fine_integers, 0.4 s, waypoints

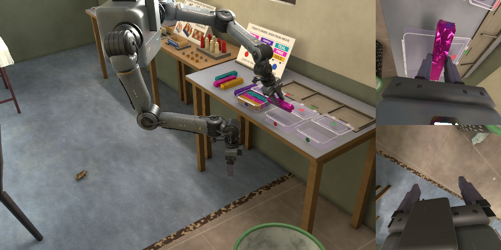R 474 -210 752, 0 0 -100, 0 -100 0, 94. L 661 154 906, 40 20 -89, 59 70 42, 31. Base. Camera 655 -1557 1857, -23 81 -54, 97 23 -6
47394,-20986,75180,31411,3,2,9400,66067,15386,90647,10063,25993,4829,3124,0,0,0

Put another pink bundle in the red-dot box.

47429,-20966,75215,31419,2,-1,9400,68635,12873,90684,11087,25434,5053,2838,47,0,-8
